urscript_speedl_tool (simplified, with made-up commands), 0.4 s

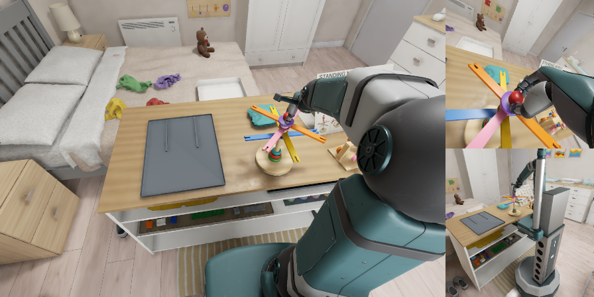R 236 474 548, -14 98 15, 41 -8 91, 23, tips 13 27 124, 22 66 126, 4 64 125. Base. Head -5 50. Camera 1525, 0 77 64, 100 0 0

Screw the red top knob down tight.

speedl(in_tool([-0.003, 0.000, 0.001, -0.01, 0.36, 0.53]), a=5)
rq_move(234)
set_thumb([0.000, 0.000, 0.000])
set_index([0.000, 0.000, 0.000])
set_middle([0.000, 0.000, 0.000])
set_base([0.000, 0.000, 0.000])
set_head([0.00, 0.00])
